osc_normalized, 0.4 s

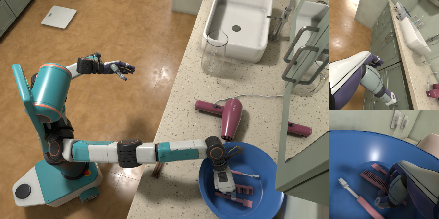R 688 -676 866, 35 -18 -92, -45 -89 0, 20, tips 16 21 105, 17 75 105, 7 36 86, -9 31 78, -19 32 70. L 543 40 895, 58 -76 -29, -63 -65 43, 93, tips 15 10 122, 21 -103 119, 4 -105 123, -13 -106 119, -28 -101 98. Camera 361 -753 1937, 20 44 -88, 88 -47 -3

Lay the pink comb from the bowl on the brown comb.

[0.009, -0.013, -0.092, 0.000, 0.000, 0.000, 0.58, 0.000, 0.000, 0.000, 0.000, 0.000, 0.000, 0.000, 0.000, 0.000, 0.000, 0.000, 0.000, 0.000, 0.000, 0.000, 0.000, 0.000, 0.000, 0.000, 0.000, 0.000, -1.00, 0.000, 0.000, 0.000, 0.000, 0.000, 0.000, 0.000, 0.000, 0.000, 0.000, 0.000, 0.000, 0.000, 0.000, 0.000]
